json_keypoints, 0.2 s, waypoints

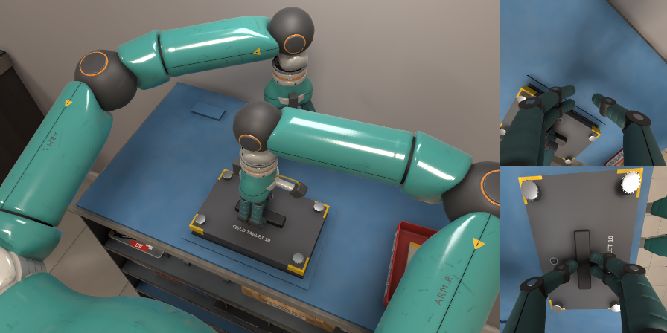R 415 -3 66, 2 1 -100, -100 1 -2, 16, tips 0 -17 145, 12 16 146, -12 16 146. L 578 8 113, 0 0 -100, 56 -83 1, 24, tips 0 21 145, 12 -20 147, -12 -20 146. Base. Camera 64 -163 700, 55 27 -79, 41 -91 -4
{"right": {"points": [412.4, -4.6, 185.7, 432.9, -3.3, 66.0, 396.4, -3.0, 65.4], "thumb": [0.0, -17.2, 145.1], "index": [11.5, 16.4, 146.2], "middle": [-11.5, 16.4, 146.1]}, "left": {"points": [577.8, 8.2, 233.0, 590.6, -10.5, 113.1, 566.2, 25.8, 112.8], "thumb": [0.0, 20.9, 145.2], "index": [11.5, -20.0, 146.5], "middle": [-11.5, -19.8, 146.2]}, "base": [0.0, 0.0, 0.000]}

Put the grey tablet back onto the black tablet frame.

{"right": {"points": [413.3, -4.5, 184.1, 425.8, -3.2, 64.2, 403.4, -3.1, 64.0], "thumb": [0.0, -3.0, 139.2], "index": [11.5, 5.6, 142.2], "middle": [-11.5, 5.4, 142.0]}, "left": {"points": [577.3, 8.2, 233.1, 589.9, -10.3, 113.2, 565.8, 25.7, 112.9], "thumb": [0.0, 21.7, 144.9], "index": [11.5, -20.9, 146.4], "middle": [-11.5, -20.1, 146.0]}, "base": [0.1, 0.1, 0.000]}
